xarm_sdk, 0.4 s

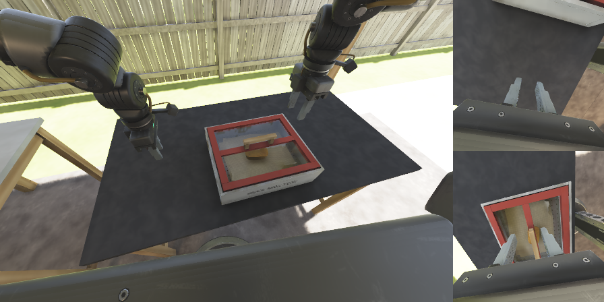R 482 -287 246, 0 0 -100, -99 -12 0, 50. L 440 164 167, 0 0 -100, -99 -10 0, 30. Base. Head -8 53. Camera 123 -12 553, 59 -8 -80, -14 -99 0
right.set_servo_cartesian([482.3, -286.7, 246.5, -179.8, 0.0, -83.3])
right.set_gripper_position(385)
left.set_servo_cartesian([439.5, 163.9, 167.4, 179.9, 0.0, -84.1])
left.set_gripper_position(233)
base.move(0.0, 0.0, 0.0)
head.move(-8.0, 53.1)

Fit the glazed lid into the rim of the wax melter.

right.set_servo_cartesian([482.6, -293.0, 250.4, -179.8, -0.4, -83.2])
left.set_servo_cartesian([439.6, 164.7, 167.2, 179.9, -0.1, -84.1])
base.move(-0.1, 0.0, 0.0)
